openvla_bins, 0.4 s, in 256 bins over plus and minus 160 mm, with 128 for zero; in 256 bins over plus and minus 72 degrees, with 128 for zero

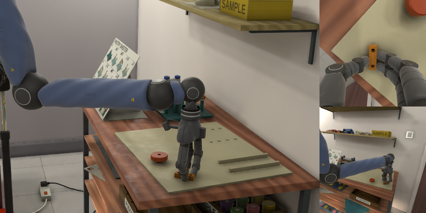R 84 203 1601, -4 95 30, 40 -26 88, 14, tips 0 -19 176, 15 17 178, -15 19 178. Base. Camera 1464, 4 -95 -30

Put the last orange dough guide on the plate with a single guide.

128 125 127 128 128 128 1 128 129 128 128 127 128 128 127 128 128 128 128
